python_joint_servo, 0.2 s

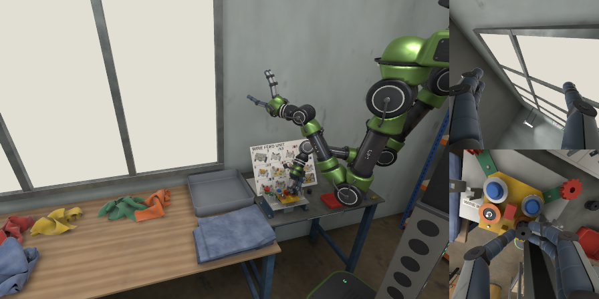R joints -40 13 81 34 -74 118, 431 146 137, 0 -1 -100, 14 -99 1, 19, tips 0 -21 145, 12 15 146, -12 14 146. L joints 13 0 144 1 -56 0, 560 326 689, 77 16 62, 60 13 -79, 126, tips 0 75 145, 12 -74 147, -12 -74 147. Torso joints 787. Base. Camera -218 1068 924, 72 -52 -45, -58 -81 -1
right.servo_j([-0.692, 0.235, 1.410, 0.596, -1.295, 2.066])
right.gripper.move(0.019)
right.move_thumb(0.000, -0.021, 0.145)
right.move_index(0.012, 0.015, 0.146)
right.move_middle(-0.012, 0.014, 0.146)
left.servo_j([0.220, -0.004, 2.511, 0.012, -0.969, -0.008])
left.gripper.move(0.126)
left.move_thumb(0.000, 0.075, 0.145)
left.move_index(0.012, -0.074, 0.147)
left.move_middle(-0.012, -0.074, 0.147)
torso.move(0.787)
base.move(0.000, 0.000, 0.000)

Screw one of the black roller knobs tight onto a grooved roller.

right.servo_j([-0.764, 0.154, 1.515, 0.234, -1.009, 2.781])
right.gripper.move(0.004)
right.move_thumb(0.000, -0.010, 0.141)
right.move_index(0.012, 0.006, 0.143)
right.move_middle(-0.012, 0.005, 0.143)
left.servo_j([0.218, -0.002, 2.509, 0.010, -0.968, -0.007])
